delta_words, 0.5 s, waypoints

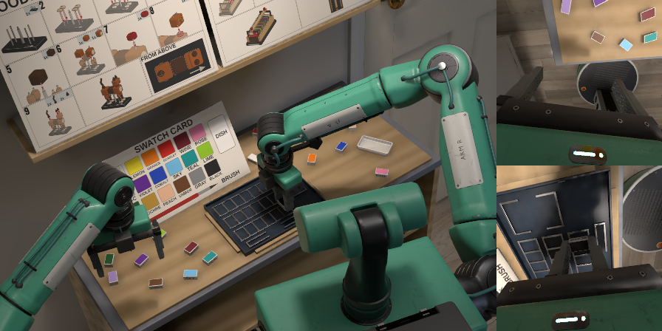R -22 1281 1200, 5 100 3, 54 0 -84, 29. L -326 1164 951, 0 100 0, 95 0 32, 110. Base. Camera 1331, -6 70 72, 100 8 0

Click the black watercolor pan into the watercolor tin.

R down 27 tipaway 0 close 11 L right 1 tipaway 0 B500500500
